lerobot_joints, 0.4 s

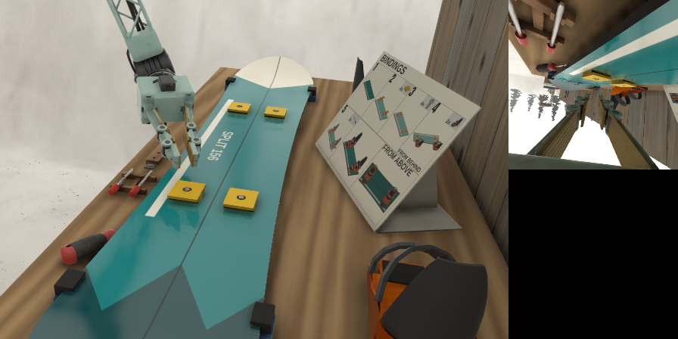R joints 66 52 107 91 -75 158, 42 -845 78, -85 -46 -24, 47 -88 0, 22. Torso joints 20. Base. Camera -772 -1078 483, 88 10 -46, 14 -99 7
{"j1.pos": 66.4, "j2.pos": 51.7, "j3.pos": 106.8, "j4.pos": 90.7, "j5.pos": -75.4, "j6.pos": 158.1, "grip.pos": 13, "t1.pos": 19.9, "forward.pos": 0.0, "left.pos": 0.0, "turn_left.pos": 0.0}

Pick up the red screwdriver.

{"j1.pos": 66.4, "j2.pos": 51.9, "j3.pos": 106.7, "j4.pos": 90.7, "j5.pos": -75.5, "j6.pos": 158.1, "grip.pos": 13, "t1.pos": 19.9, "forward.pos": -1.2, "left.pos": -12.3, "turn_left.pos": 0.0}
